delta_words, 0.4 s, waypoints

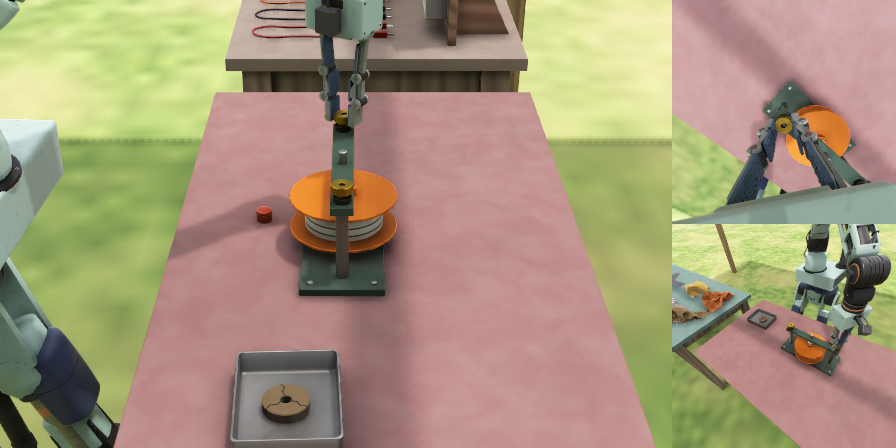R 7 643 1443, 0 100 0, 84 1 -55, 27. Base. Camera 805, 0 50 86, 100 1 0

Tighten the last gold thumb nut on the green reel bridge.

R left 1 cw 50 close 27 B500500500
